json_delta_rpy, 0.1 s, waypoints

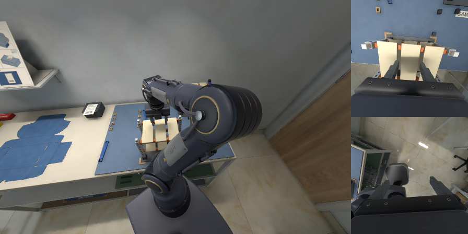R 390 -297 396, 0 0 -100, 0 -100 0, 110. L 184 416 246, -1 0 -100, 87 -50 -1, 56. Base. Head 53 49. Camera 19 62 726, 40 53 -75, 80 -61 0

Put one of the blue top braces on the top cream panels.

{"right": {"position": {"x": -0.1, "y": -0.5, "z": -0.1}, "rotation": {"roll": 0.0, "pitch": -0.1, "yaw": 0.0}}, "left": {"position": {"x": -2.0, "y": 1.6, "z": 19.1}, "rotation": {"roll": 0.0, "pitch": 0.1, "yaw": 0.0}, "grip": 0.32}, "base": {"forward": -0.3, "left": -0.7, "turn_left": 0.0}, "head": {"pan": -0.2, "tilt": 0.0}}
